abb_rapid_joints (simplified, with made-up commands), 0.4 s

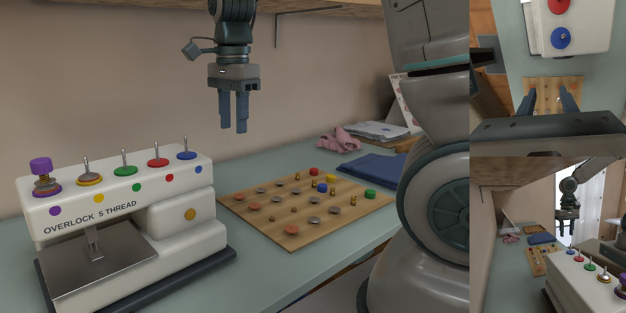R joints -25 13 -31 113 9 56 75, 485 -13 262, 0 1 -100, 100 8 0, 43. Torso joints 537. Base. Camera -44 329 418, 79 -51 -34, -55 -83 -2
MoveAbsJ [-25.0,13.5,-31.0,112.5,8.9,56.3,75.2], v10, fine, tool0;
g_MoveTo 42.8;
Set_torso [536.6];
Set_base [0.0,0.0,0.0];

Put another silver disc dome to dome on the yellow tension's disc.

MoveAbsJ [-13.1,20.9,-31.2,115.7,14.9,47.3,58.8], v300, fine, tool0;
Set_base [-0.1,0.0,0.0];
